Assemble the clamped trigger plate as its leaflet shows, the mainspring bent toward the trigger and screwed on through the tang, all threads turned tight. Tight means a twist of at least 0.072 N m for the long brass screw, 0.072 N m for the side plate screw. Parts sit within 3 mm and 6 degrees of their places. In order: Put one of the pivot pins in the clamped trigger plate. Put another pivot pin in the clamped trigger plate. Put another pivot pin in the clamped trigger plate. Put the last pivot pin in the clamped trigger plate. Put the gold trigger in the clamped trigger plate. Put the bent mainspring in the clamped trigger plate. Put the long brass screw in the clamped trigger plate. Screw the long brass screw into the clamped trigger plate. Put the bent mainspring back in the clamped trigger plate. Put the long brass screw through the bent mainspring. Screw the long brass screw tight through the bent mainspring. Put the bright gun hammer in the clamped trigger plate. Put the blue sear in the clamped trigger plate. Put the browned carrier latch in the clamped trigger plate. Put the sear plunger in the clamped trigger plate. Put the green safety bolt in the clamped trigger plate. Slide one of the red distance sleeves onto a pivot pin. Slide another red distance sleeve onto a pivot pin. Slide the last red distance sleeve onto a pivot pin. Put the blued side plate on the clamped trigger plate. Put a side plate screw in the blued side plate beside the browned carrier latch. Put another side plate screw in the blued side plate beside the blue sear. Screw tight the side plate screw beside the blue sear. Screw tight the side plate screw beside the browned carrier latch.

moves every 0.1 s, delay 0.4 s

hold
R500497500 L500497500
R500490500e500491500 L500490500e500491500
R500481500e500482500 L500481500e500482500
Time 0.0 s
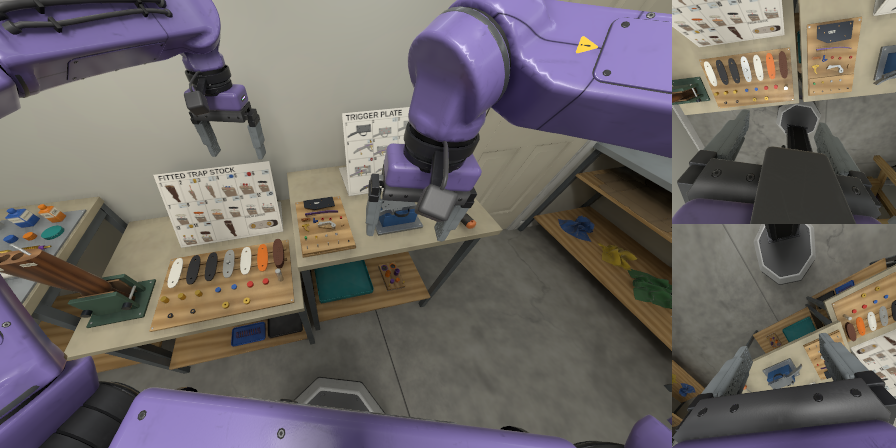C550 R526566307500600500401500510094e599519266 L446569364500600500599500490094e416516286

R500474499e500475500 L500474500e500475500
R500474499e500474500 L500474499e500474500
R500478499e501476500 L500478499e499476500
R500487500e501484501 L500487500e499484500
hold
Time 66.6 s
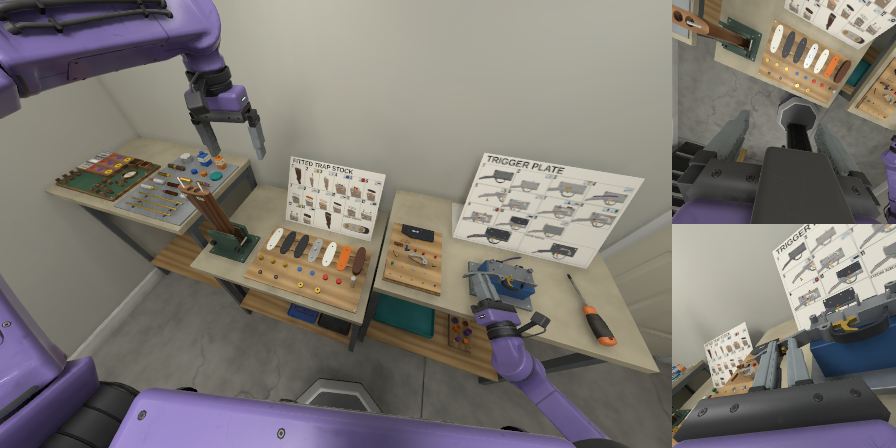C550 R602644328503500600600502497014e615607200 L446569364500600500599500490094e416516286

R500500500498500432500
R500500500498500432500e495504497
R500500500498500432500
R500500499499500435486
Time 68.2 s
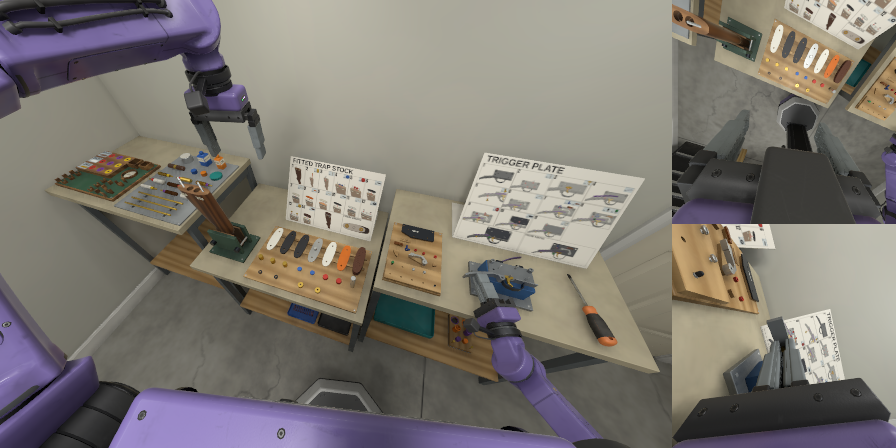C550 R602645328503500600528404499008e613609198 L446569364500600500599500490094e416516286

R500500500501500568500
R500500500502500568500
R500500500502500568500
R500500500502500568500
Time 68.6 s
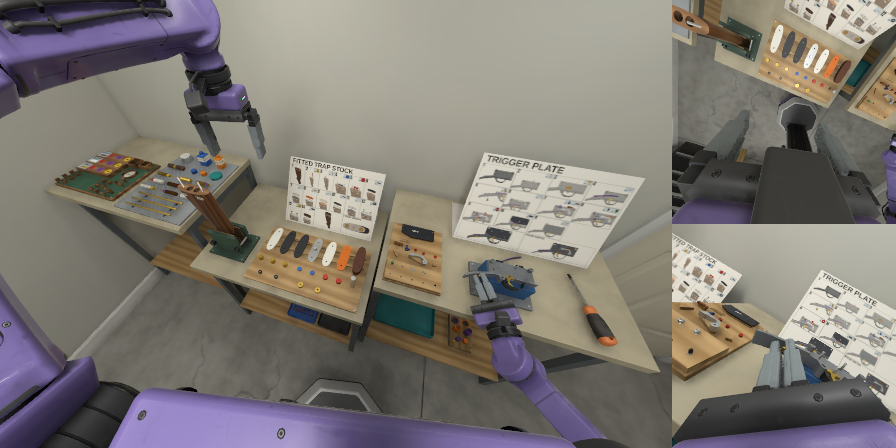C550 R603645328503500600593464497008e615608199 L446569364500600500599500490094e416516286

R500500500501500568500
R500500500501500568500
R500500500501500568500e503497502
R500500500502500568500
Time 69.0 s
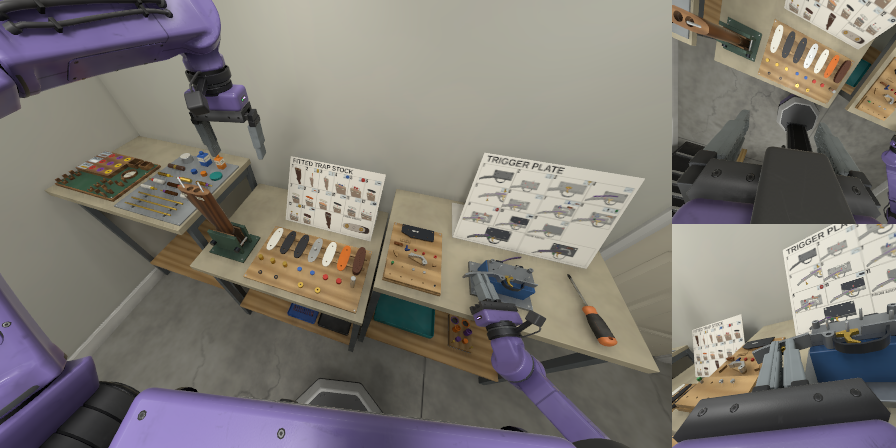C550 R602645328503500600590544498008e616607200 L446569364500600500599500490094e416516286

R500500501502500568500
R500500501502500564500
R500500501501500545500
R500500500500500524500
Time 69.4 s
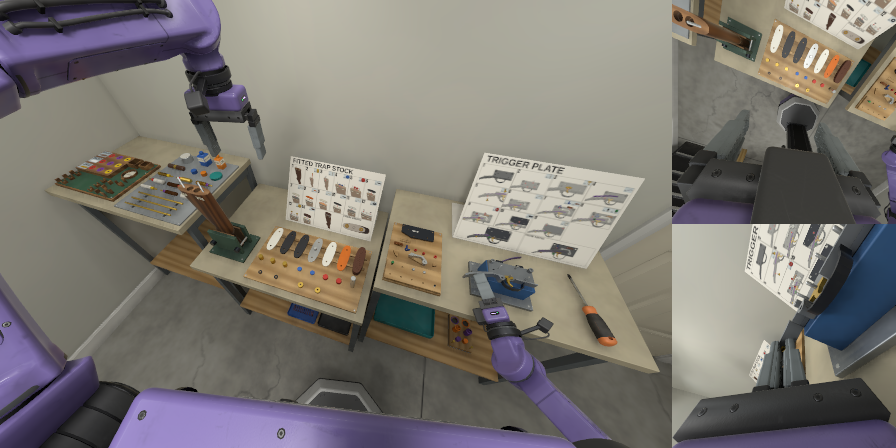C550 R602645328503500600539592499008e616606200 L446569364500600500599500490094e416516286

hold
hold
hold
R500500501500500500510
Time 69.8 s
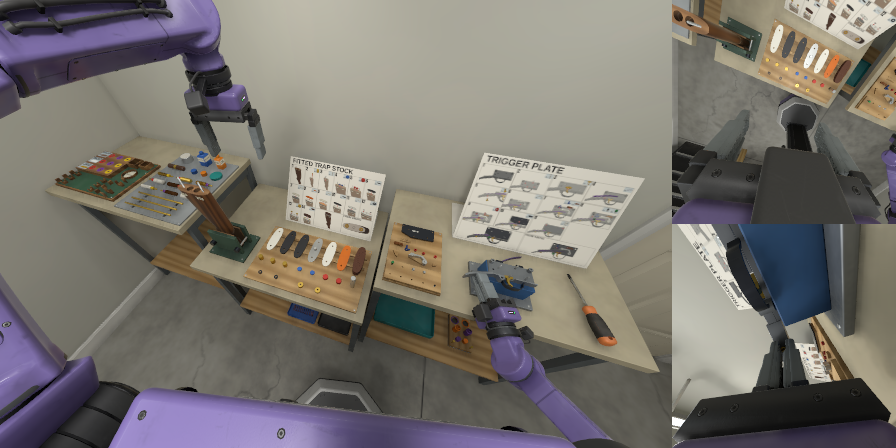C550 R602645328503500600471596501008e616606200 L446569364500600500599500490094e416516286

R500500501500500500506
hold
hold
R500500499500500496500
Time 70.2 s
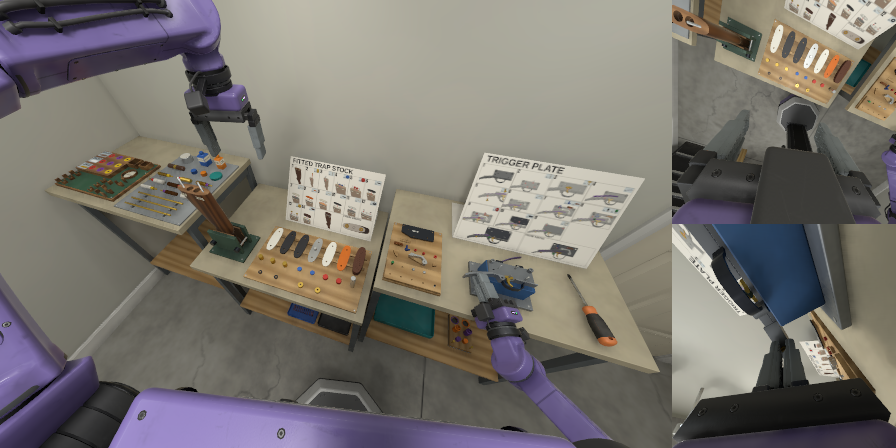C550 R602645328503500600469595501018e616606200 L446569364500600500599500490094e416516286

R500500499500500477500
R500500500499500455500e502498501
R500500500498500439500
R500499500498500434500
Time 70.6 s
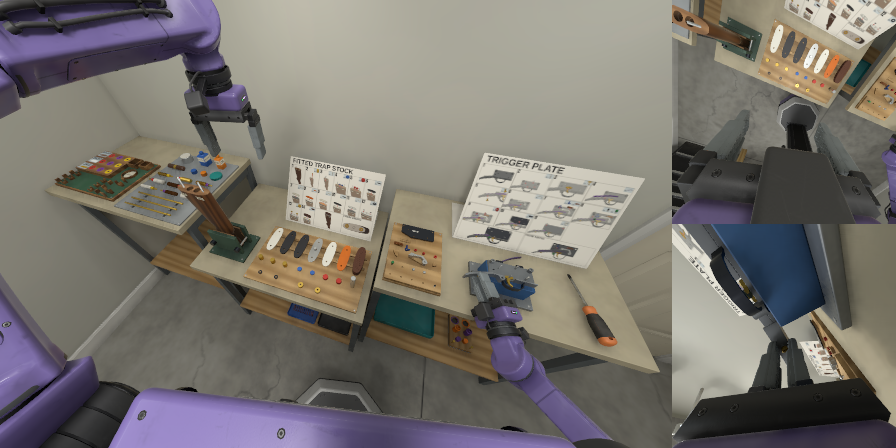C550 R602645328503500600469595501014e616606200 L446569364500600500599500490094e416516286

R500500500498500432500
R500500500499500432500
R500500500499500432500
R500500500499500432500e500500500
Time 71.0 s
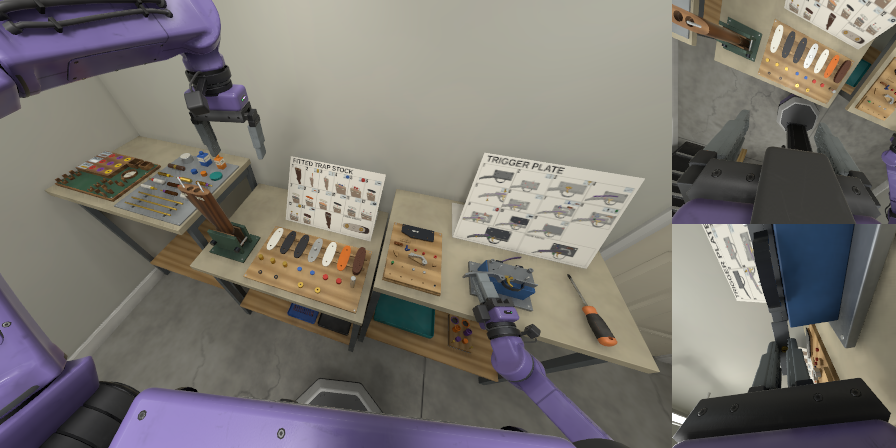C550 R602645328503500600531595499014e617606200 L446569364500600500599500490094e416516286

R500499500498500432500
R500499500498500432500
R499500500498500432500
R499500500499500432500
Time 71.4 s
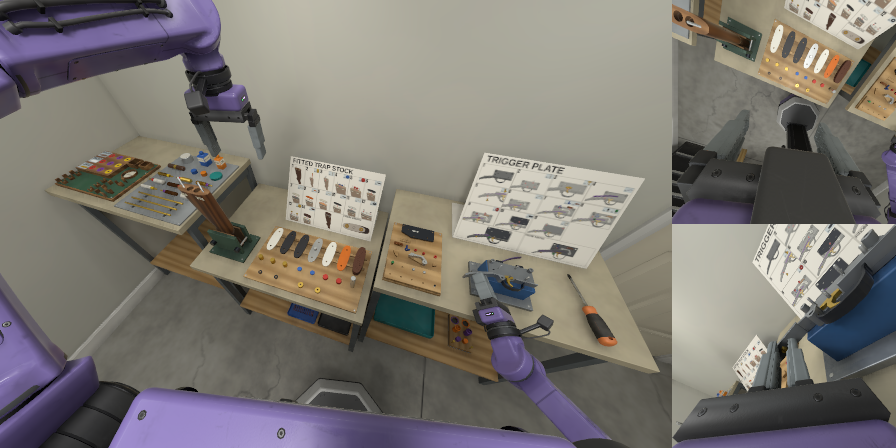C550 R602645328503500600586551497014e616607200 L446569364500600500599500490094e416516286

R500500500499500432500e498502499
R500500500498500432500
R500500500498500432500
R500500500498500432500
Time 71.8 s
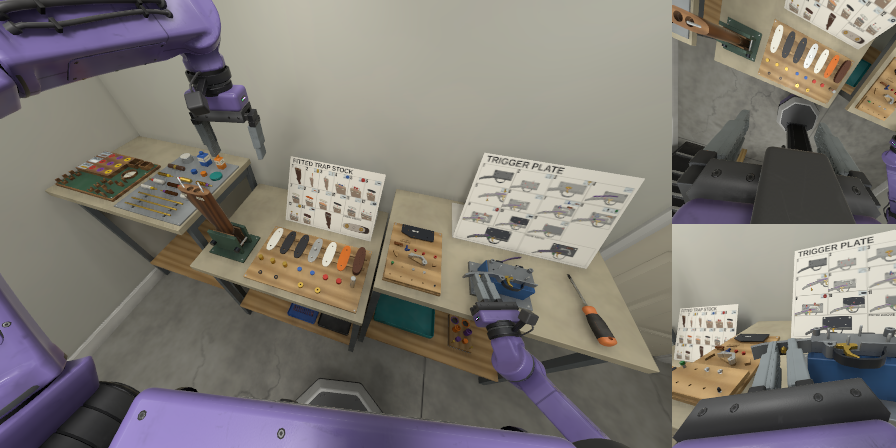C550 R602645328503500600593462497014e615608199 L446569364500600500599500490094e416516286

R500500500499500432500e496504497
R500500500499500435486
R500500500499500455500
R500500500499500477500
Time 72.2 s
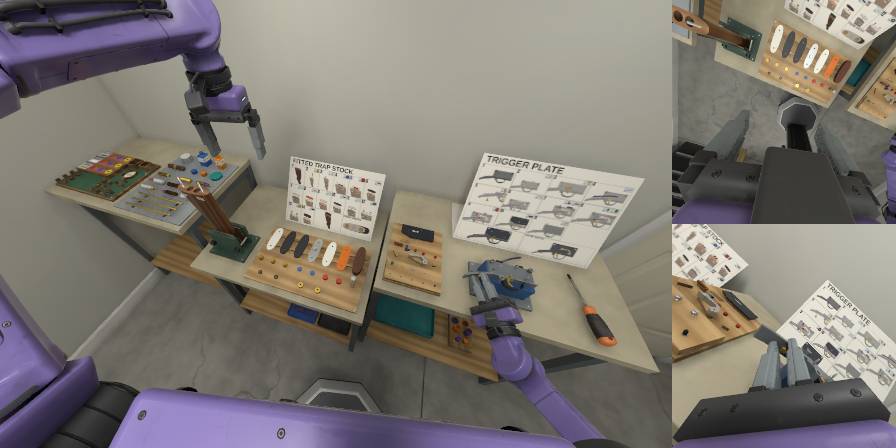C550 R602645328503500600536407499014e613609198 L446569364500600500599500490094e416516286

hold
R500500500500500502500
R500499500500500523500
R500500500501500545500
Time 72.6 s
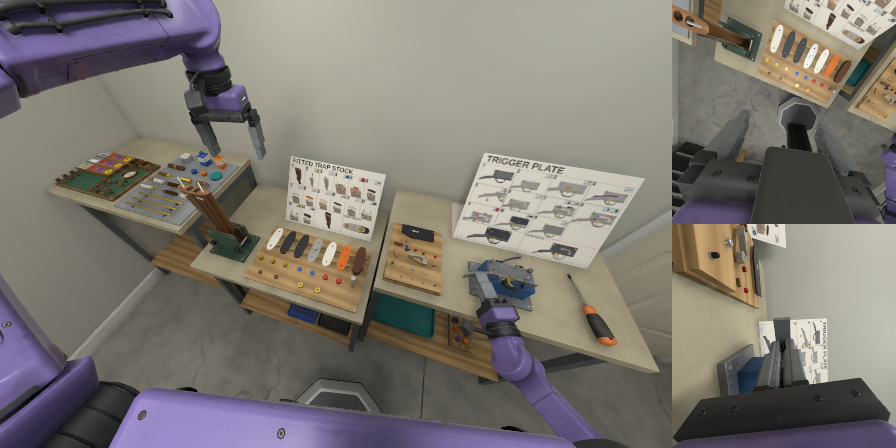C550 R602645328503500600477403500008e612610198 L446569364500600500599500490094e416516286

R500500500502500561500e508493504
R500500500502500566500
R500500500502500567500
R500500500501500568500
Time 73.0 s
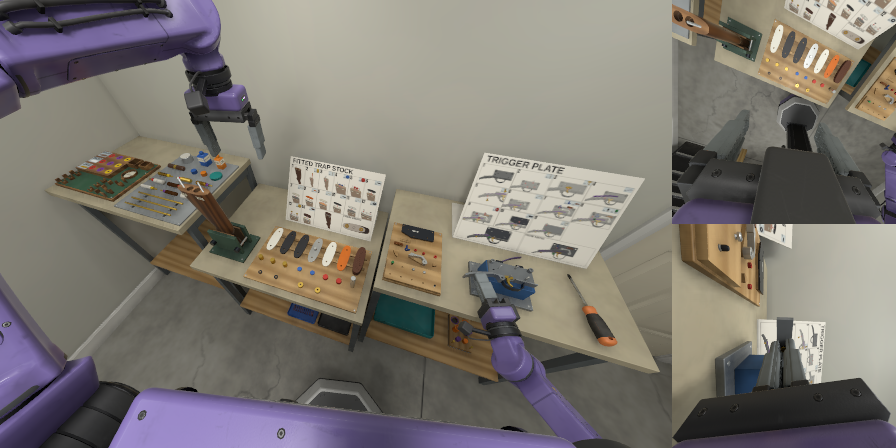C550 R602645328503500600499400500008e612610198 L446569364500600500599500490094e416516286

R500500500501500568500
R500500500502500568500
R500500500502500568500
R500500500502500568500e504497503
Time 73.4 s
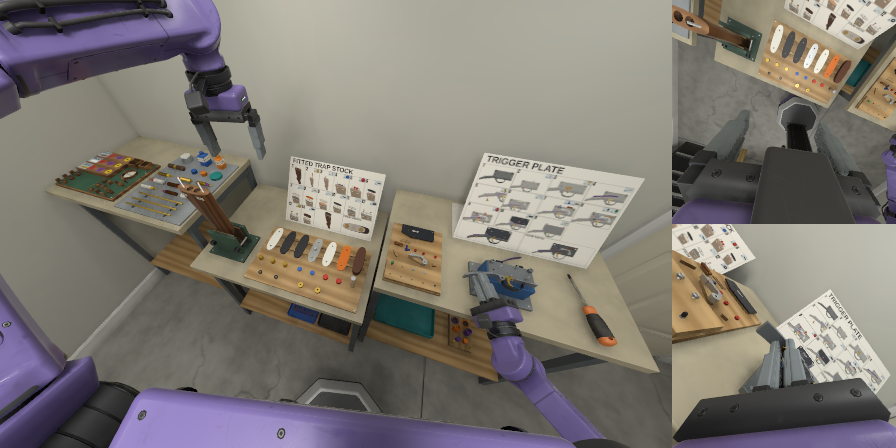C550 R602645328503500600571430498008e614608199 L446569364500600500599500490094e416516286

R500500500501500568500
R500500500501500568500
R500500500501500568500
R500500500502500568500
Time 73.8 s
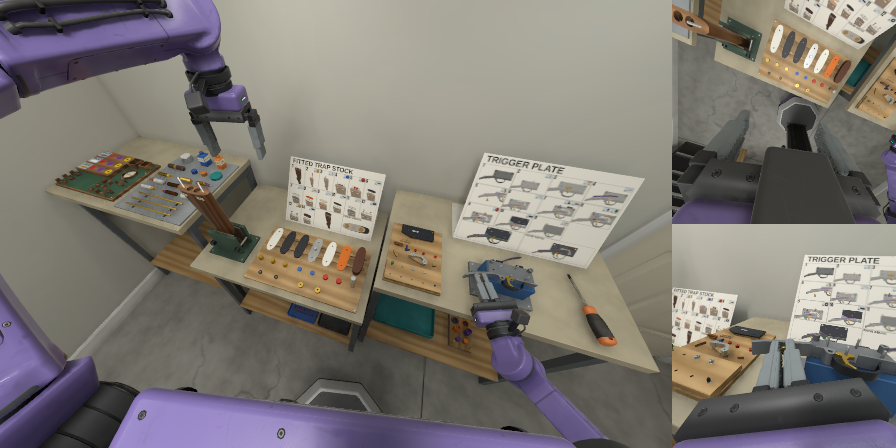C550 R602645328503500600600504497008e615607200 L446569364500600500599500490094e416516286

R500500500502500568500e503498502
R500500500502500568500
R500500500501500568500
R500500500501500564500
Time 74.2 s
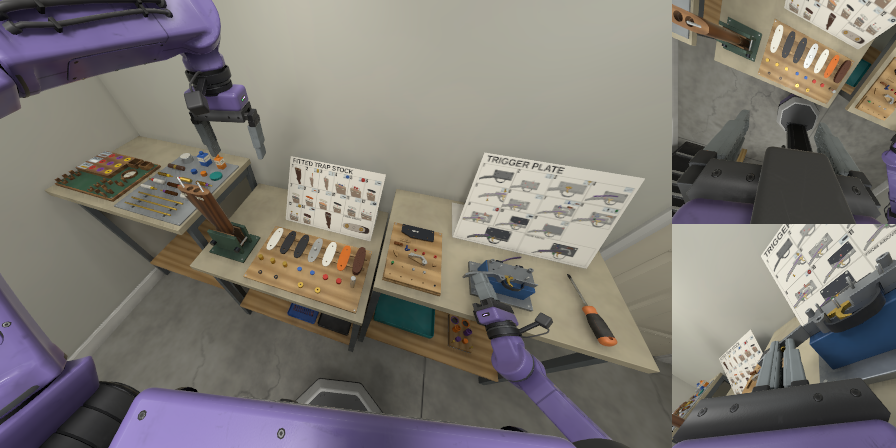C550 R602645328503500600565576498008e616607200 L446569364500600500599500490094e416516286

R500500500501500545500
R500500500501500523500
hold
hold
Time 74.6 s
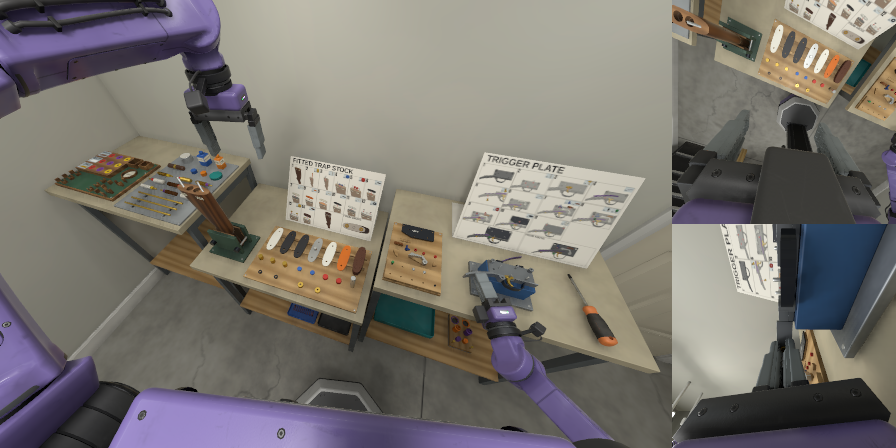C550 R602644328503500600489599500008e616606200 L446568364500600500599500490094e416516286

hold
R500500500500500500510
R500499500500500500506
hold
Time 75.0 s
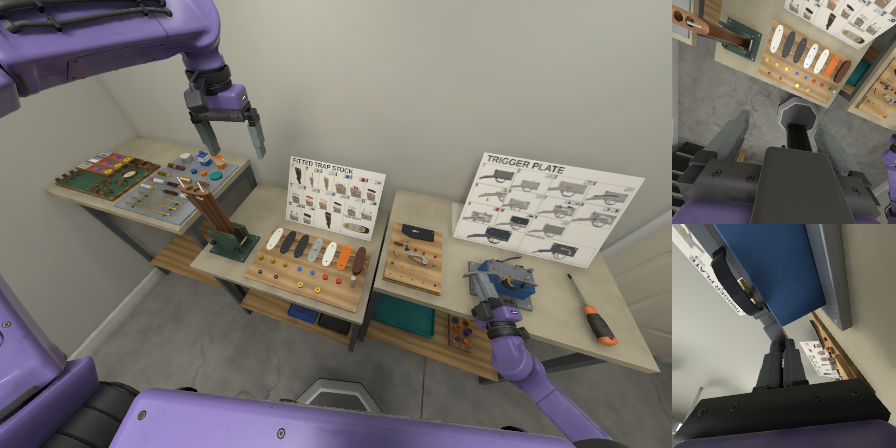C550 R602645328503500600469595501008e616606200 L446568364500600500599500490094e416516286

hold
R500500500500500496500
R500500500499500477500
R500500500499500456500e501498501
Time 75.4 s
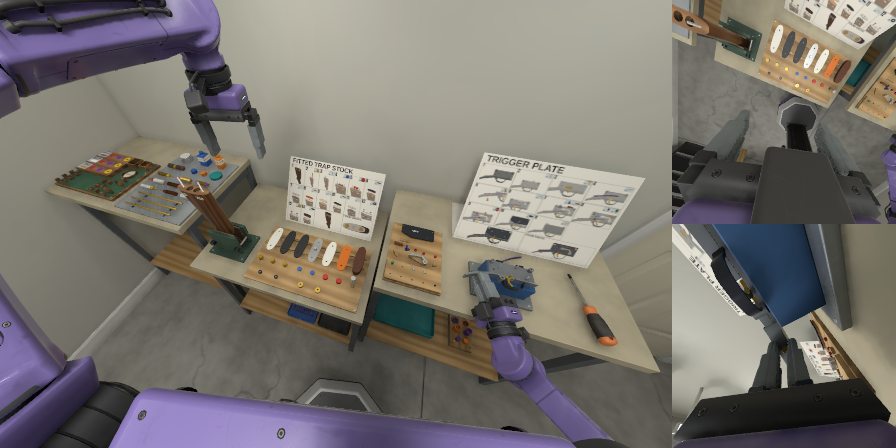C550 R602644328503500600469595501014e616606200 L446569364500600500599500490094e416516286

R500500500498500440500
R500500500498500434500
R499500500498500432500
R499500500499500432500e500501500
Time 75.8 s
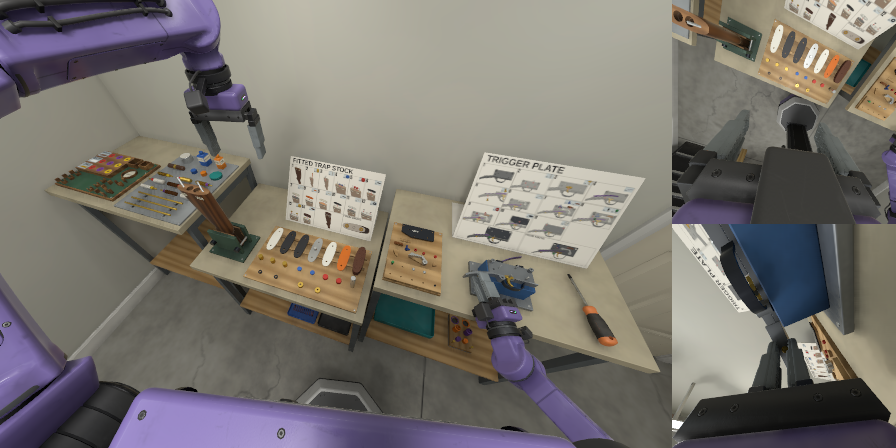C550 R602645328503500600501600500014e616607200 L446569364500600500599500490094e416516286

R500500500499500432500
R500500501499500432500
R500500501498500432500
R500500501498500432500e499501499
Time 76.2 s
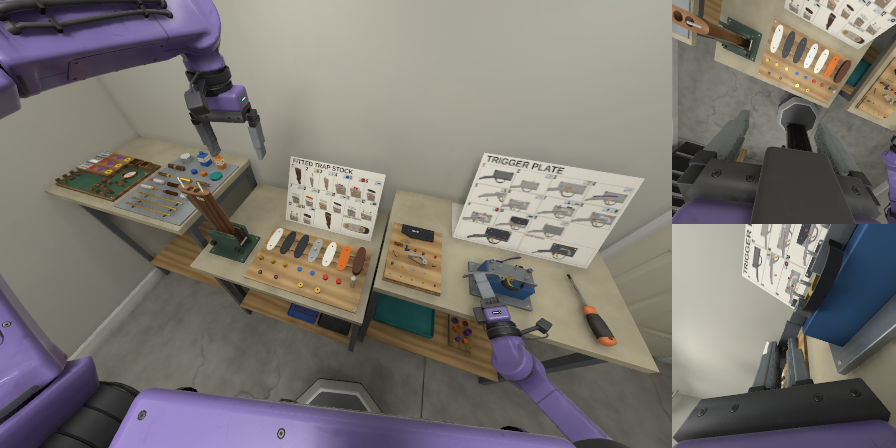C550 R602645328503500600566575498014e616607200 L446569364500600500599500490094e416516286

R500500501498500432500
R500500500498500432500
R500500500498500432500
R500500500499500432500e498502499
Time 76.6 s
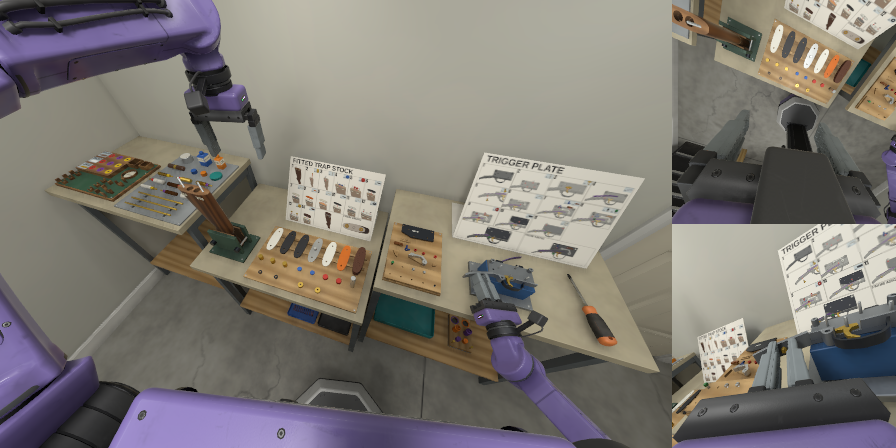C550 R602645329503500600600503497014e615607200 L446569364500600500599500490094e416516286

R500500501499500432500
R500500501499500431500
R500500501498500431500
R500500500498500435486e495504497
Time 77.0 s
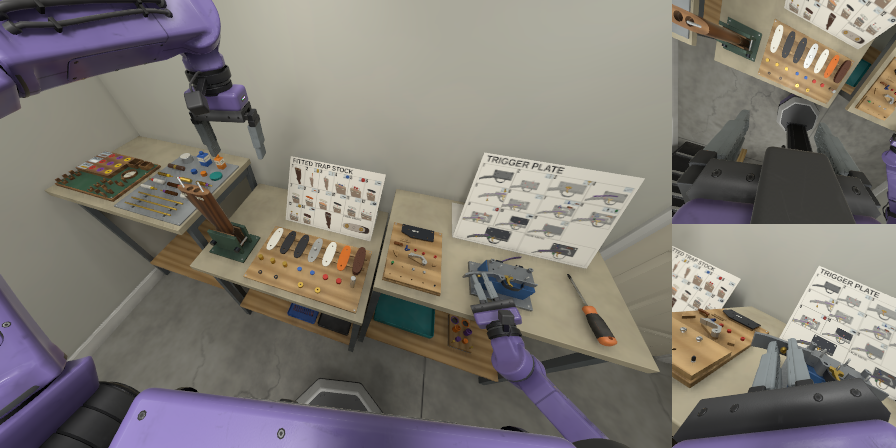C550 R602645328503500600570429498014e615608199 L446569364500600500599500490094e416516286

R500500500499500455500
R500500500499500477500
hold
R500500500500500503500
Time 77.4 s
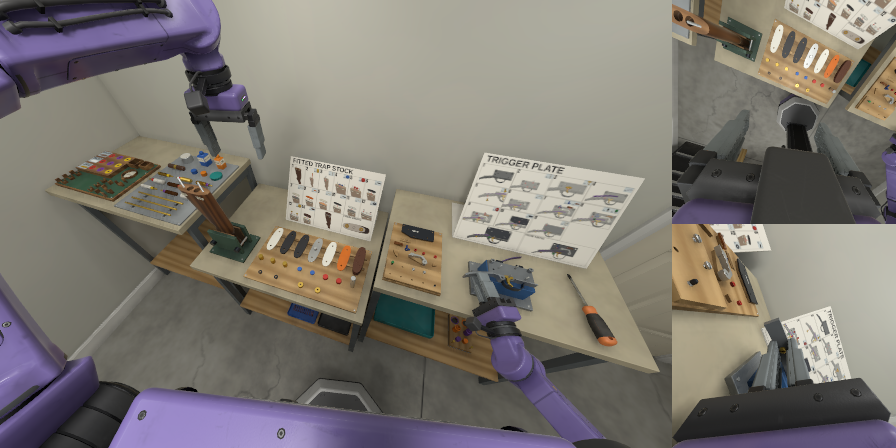C550 R602644329503500600487401500008e613610198 L446569364500600500599500490094e416516286

R500500500501500523500
R500500500501500545500
R500500500501500560500
R500500500501500566500
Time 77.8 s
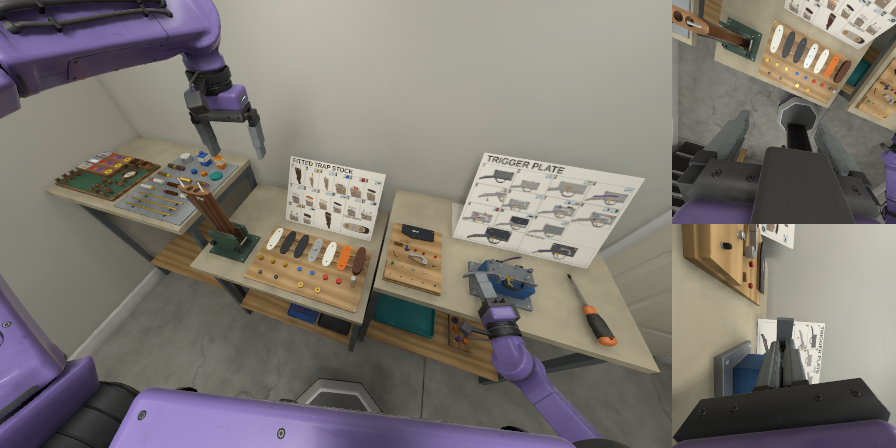C550 R602645328503500600476403501008e613610198 L446569364500600500599500490094e416516286

R500500500502500567500e506495504
R500500500502500568500
R500500501502500568500
R500500501502500568500
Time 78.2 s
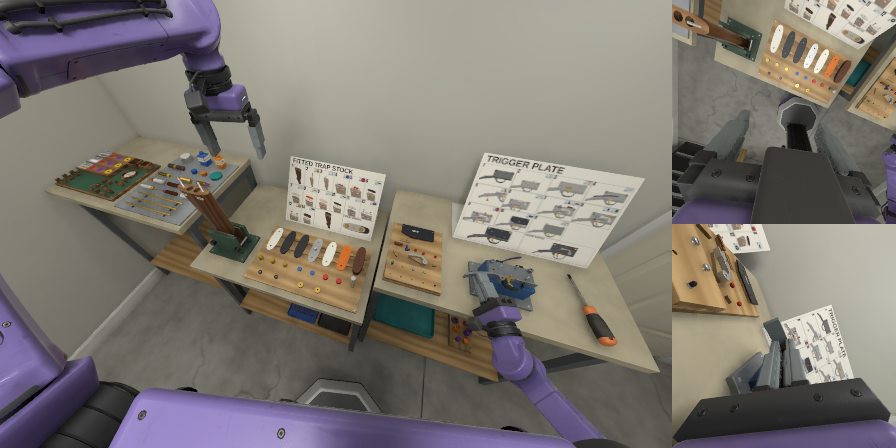C550 R602645328503500600546411499008e614609199 L446569364500600500599500490094e416516286

R500500501501500568500
R500500501501500568500
R500500500501500568500
R500500501502500568500e503498502
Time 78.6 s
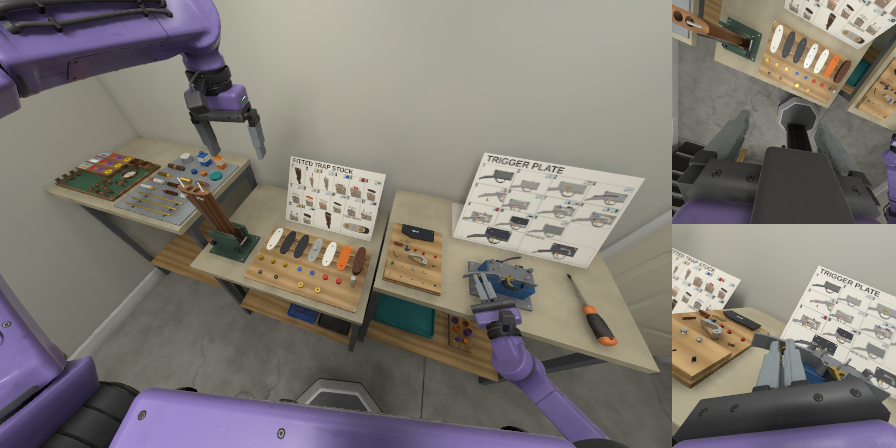C550 R602645329503500600593464497008e615607200 L446569364500600500599500490094e416516286

R500500501502500568500
R500499501502500568500
R500499501501500568500
R500499501501500568500
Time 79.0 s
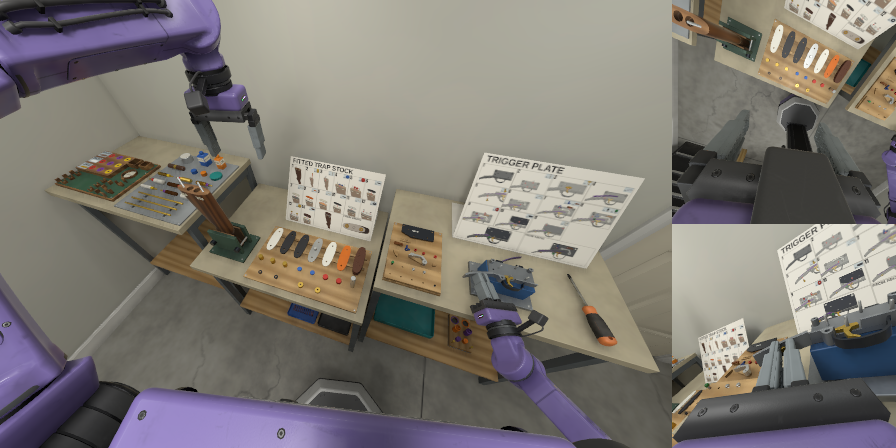C550 R602645329503500600590544497008e616607200 L446569364500600500599500490094e416516286

R500500501501500568500
R500500501501500565500e502498502
R500500501501500546500
hold
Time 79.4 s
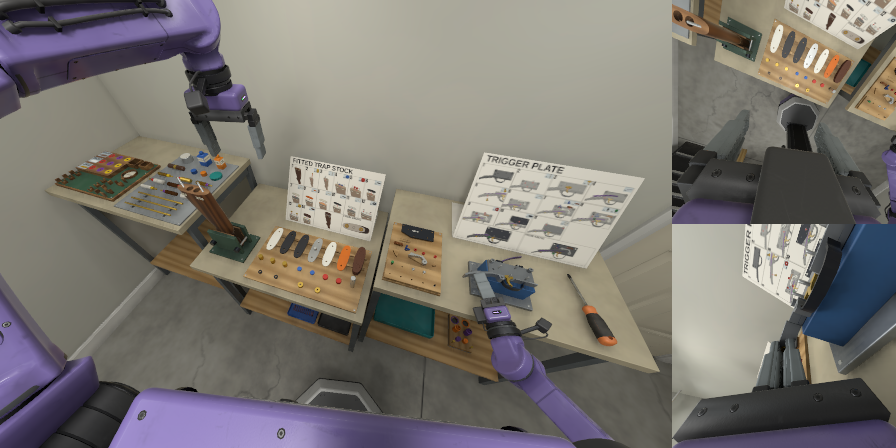C550 R602645329503500600530596499008e616606201 L446569364500600500599500490094e416516286

hold
R499500501500500501500
hold
R499500501500500500510
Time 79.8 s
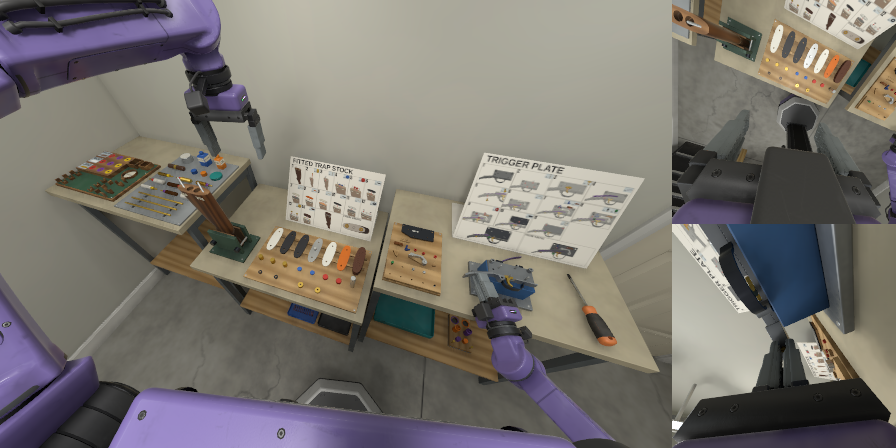C550 R602645329503500600470595501008e617606201 L446569364500600500599500490094e416516286

R500500501500500500506
R500501502500500496500
R500500501500500476500
R500500501499500454500
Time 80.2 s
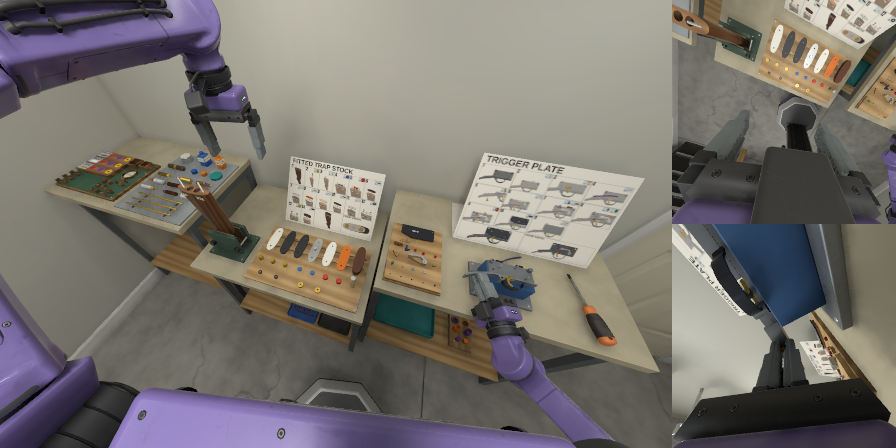C550 R602644329503500600469595501018e617606201 L446569364500600500599500490094e416516286

R501501501499500439500
R501500501498500433500e500500500
R501500501498500432500
R500500501498500432500
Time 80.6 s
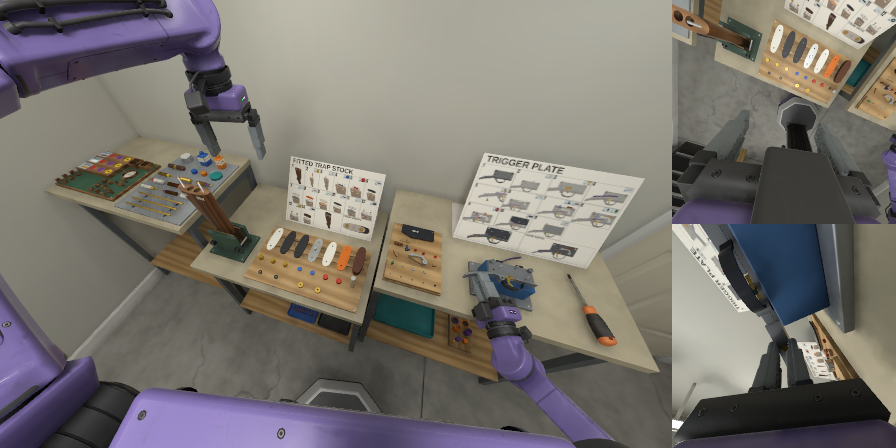C550 R602645329503500600501600500014e617606201 L446569364500600500599500490094e416516286

R499501501499500432500
R499501501499500432500e499502500
R500501501499501432500
R500500501498501432500
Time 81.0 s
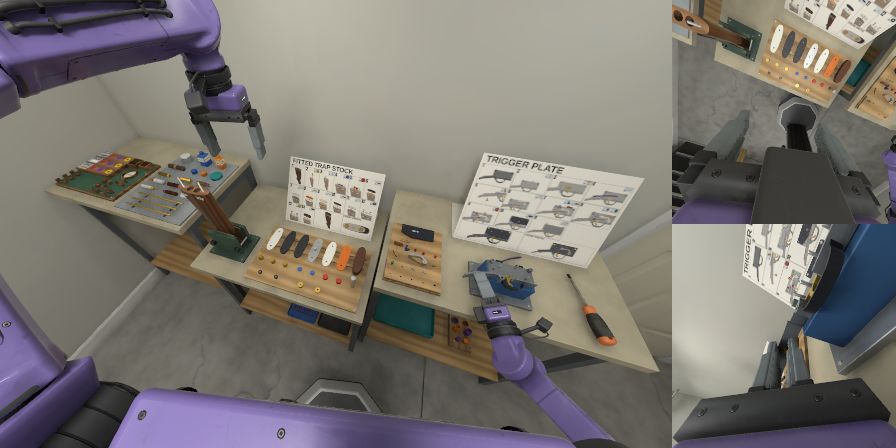C550 R602644329503500600573568498014e616606201 L446569364500600500599500490094e416516286

R500500501498500432500e499501499
R500500501498500431500
R500500501498500431500
R501501501499500432500
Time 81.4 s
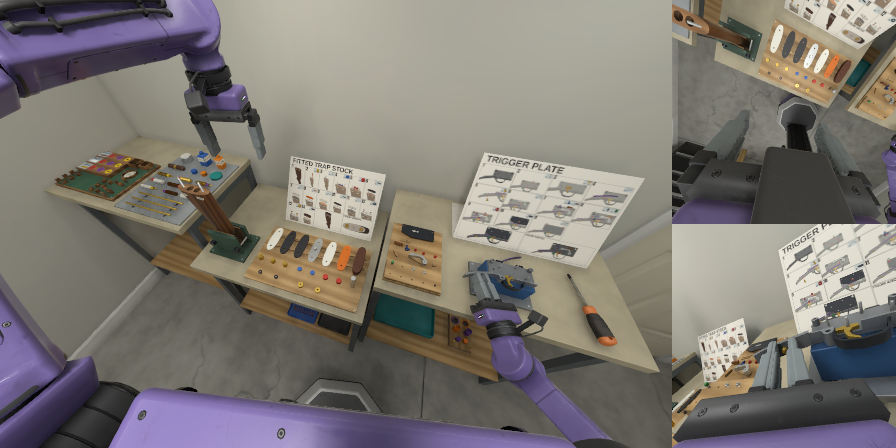C550 R602645329503500600600503497014e616607200 L446569364500600500599500490094e416516286

R501500501499500432500e498502499
R501501501498500432500
R500500501498500432500
R500500501498500436486e495504498
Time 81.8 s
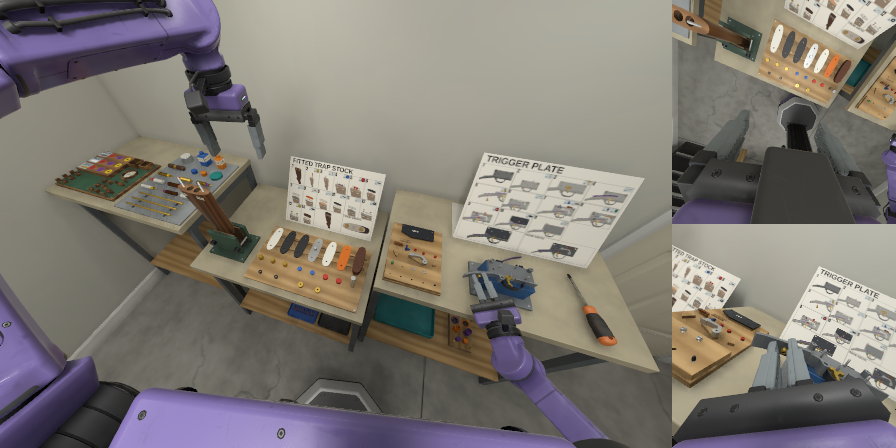C550 R602644329503500600562422498014e615608200 L446569364500600500599500490094e416516286

R500500501499500455500
R500500501500500476500
hold
R500501501500500502500
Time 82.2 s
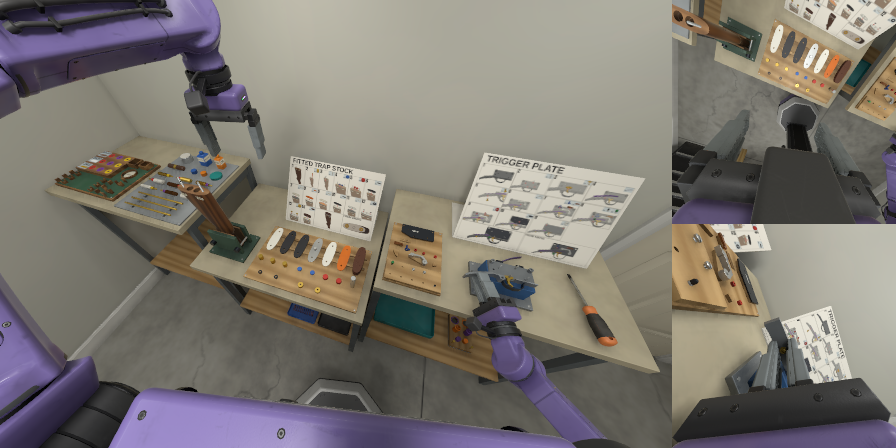C550 R602645329503500600488401500008e613609199 L446569364500600500599500490094e416516286

R500501501500500523500
R500501501501500545500
R500500501501500561500
R500500501501500567500
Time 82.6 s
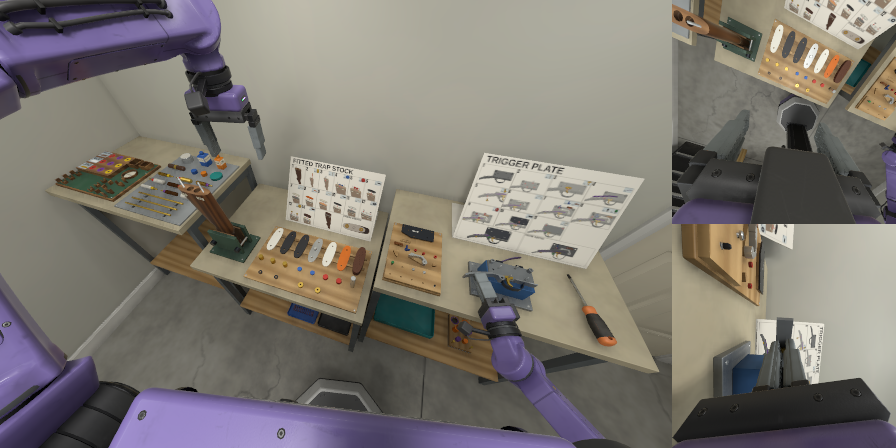C550 R602645329503500600478403500008e613609199 L446569364500600500599500490094e416516286

R500500501501500568500
R500500501502500568500e505496503
R500500501502500568500
R500500501502500568500
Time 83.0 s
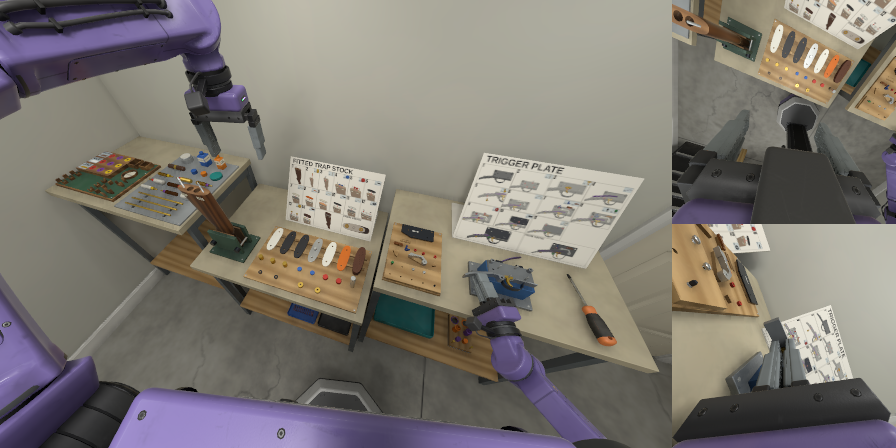C550 R602645329503500600537407499008e614609199 L446569364500600500599500490094e416516286

R500500501501500568500
R500500501501500568500
R500500501501500568500
R500500501501500568500
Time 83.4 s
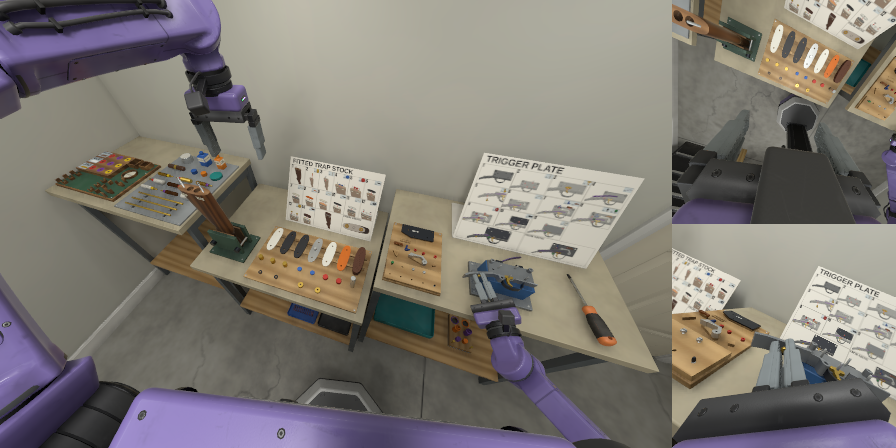C550 R602645329503499600596473497008e616607200 L446569364500600500599500490094e415516286

R499500501501500568500
R499500501502500568500e503498502
R499500502502500568500
R500500502502500568500
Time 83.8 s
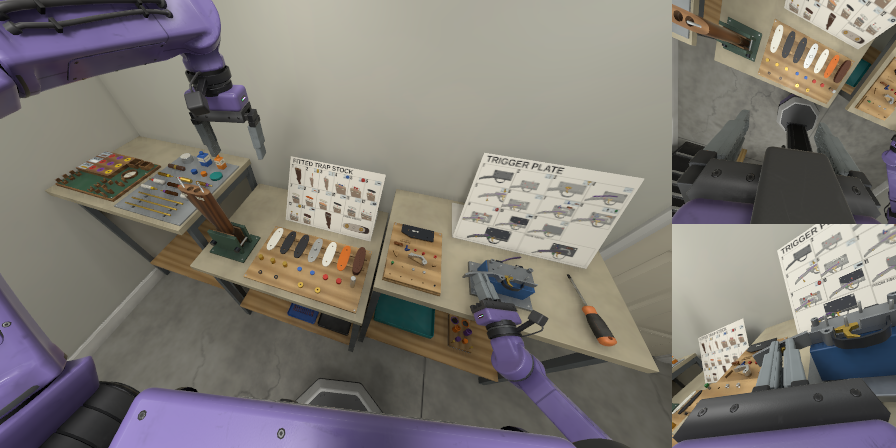C550 R602645329503500600585553498008e616607201 L446569364500600500599500490094e416516286

R500500502501500568500
R500499501501500565500
R499499501501500546500
hold
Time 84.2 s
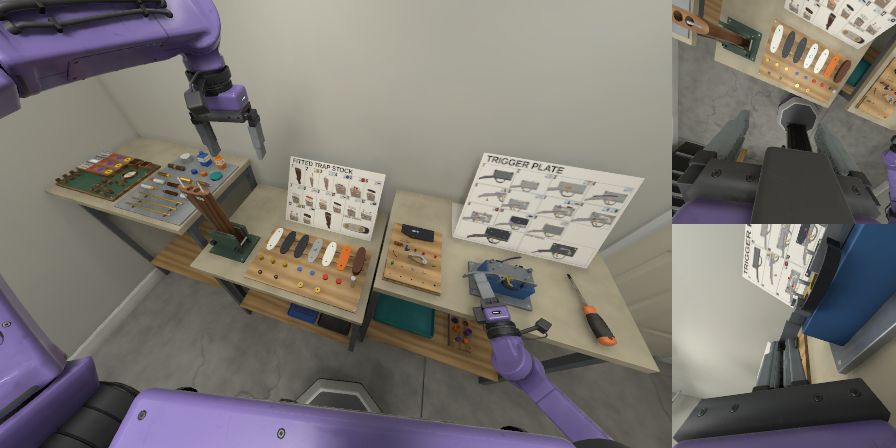C550 R602645329503499600530596500008e617606201 L446569364500600500599500490094e415516286

hold
hold
hold
R500500501500500500510
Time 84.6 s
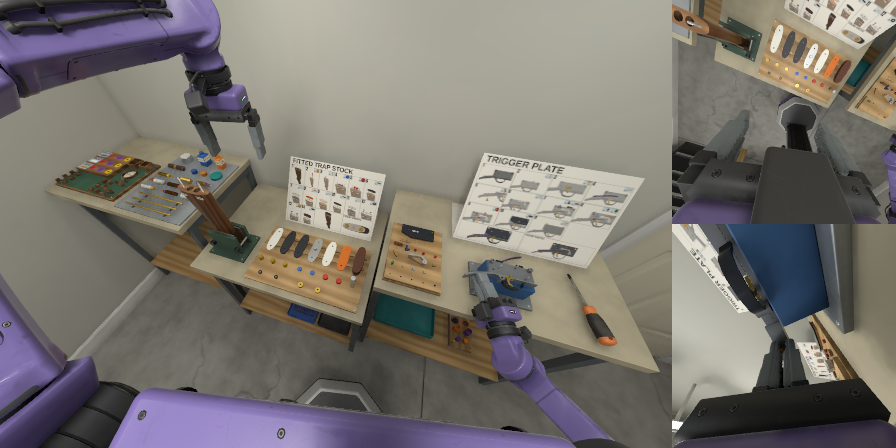C550 R602645329503500600470596501008e616606201 L446569364500600500599500490094e416516286

R500500501500500500506
hold
hold
R500500502500500495500
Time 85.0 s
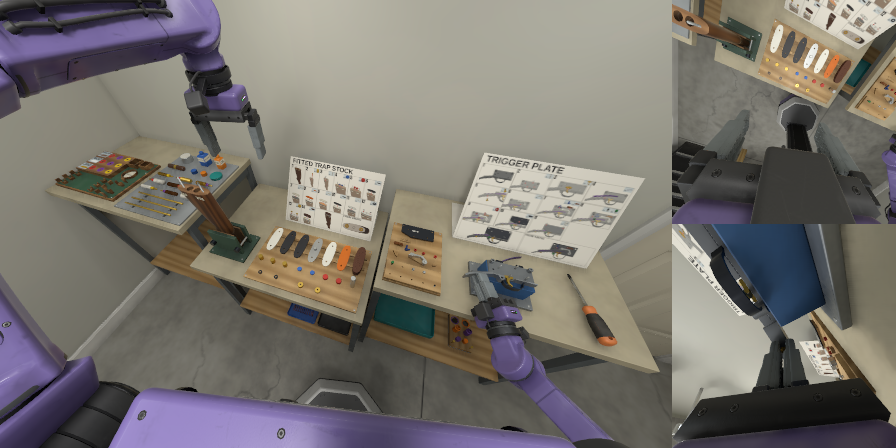C550 R602645329503500600469595501018e616606201 L446569364500600500599500490094e416516286

R500500501500500476500
R500500501499500455500e501500501
R501501501499501439500
R501500501499501433500
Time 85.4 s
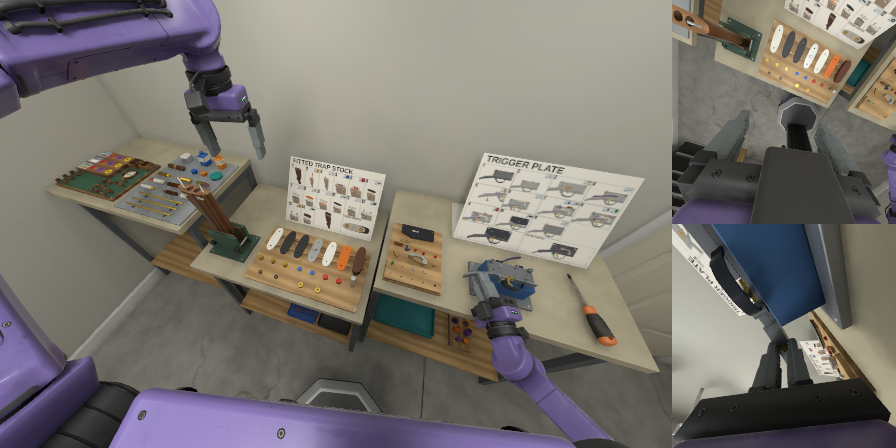C550 R602645329503500600472596501014e617606201 L446569364500600500599500490094e416516286

R501500501499500432500
R500500501498500432500e500500500
R500501501498500432500
R499501501498501432500
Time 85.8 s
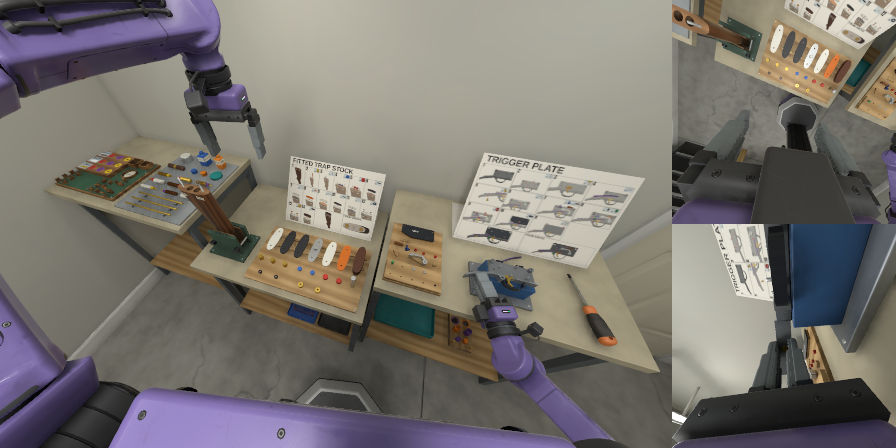C550 R602644329503500600531595500014e617606201 L446568364500600500599500490094e416516286

R500501501498501432500e498502500
R500501501498500432500
R500500501498500432500
R500500501498500432500
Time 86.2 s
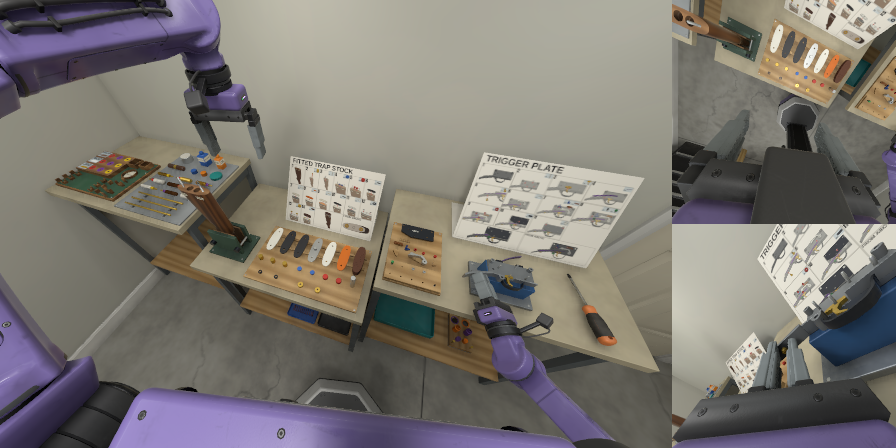C550 R602644329503500600591542498014e616607201 L446568364500600500599500490094e416516286

R500500501499500432500
R500501502498500431500
R500501502498500431500e498502499
R501501502498500432500
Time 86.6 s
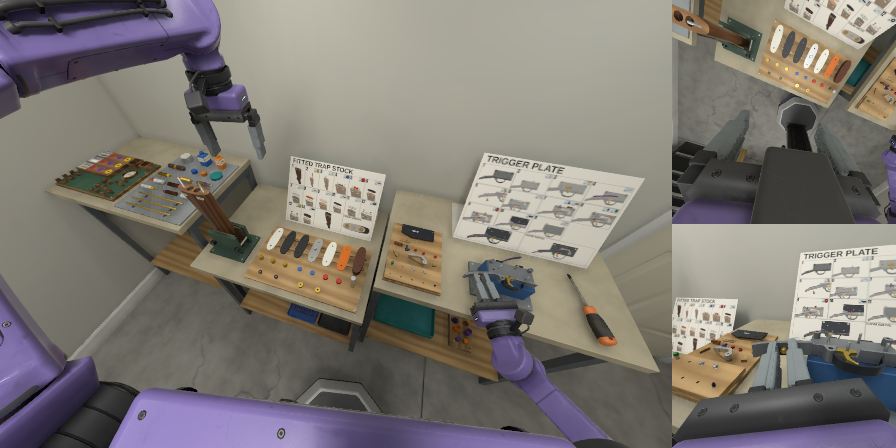C550 R602644329503500600588453497014e615607200 L446569364500600500599500490094e416516286

R501501501498500432500
R501500501499500436486
R500500501499500454500
hold
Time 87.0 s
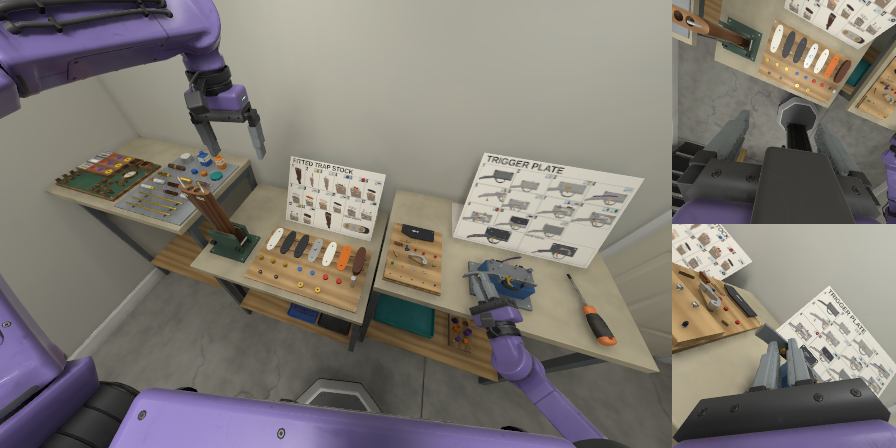C550 R602645329503500600526403499014e615608200 L446569364500600500599500490094e416516286

hold
R500500501500500503500
R500500501501500523500
R500500501501500545500
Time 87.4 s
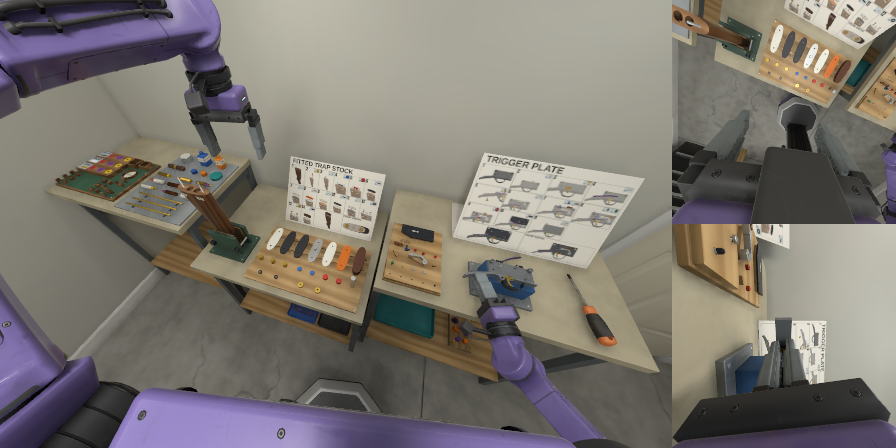C550 R602645329503500600477403501008e613609199 L446569364500600500599500490094e416516286

R500500501501500561500
R500499501502500567500
R500500501502500568500
R500500501502500568500
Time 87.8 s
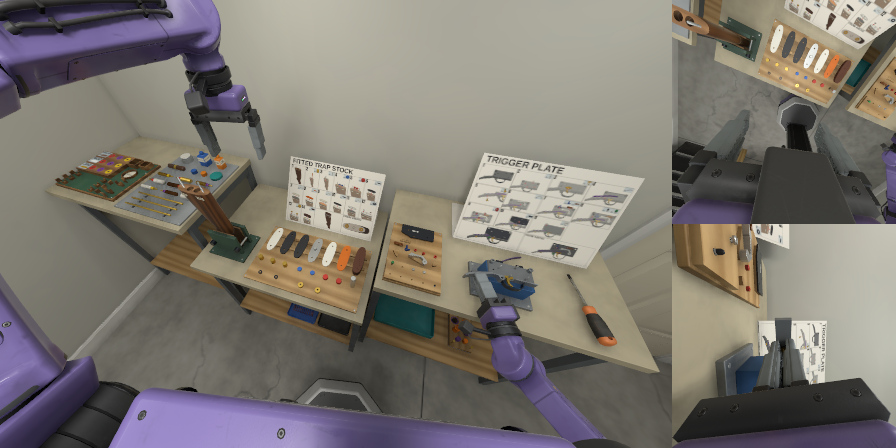C550 R602645329503500600498400500008e614609199 L446569364500600500599500490094e416516286

R500500501501500568500e504497503
R500499501501500568500
R500499501501500568500
R500499501502500568500
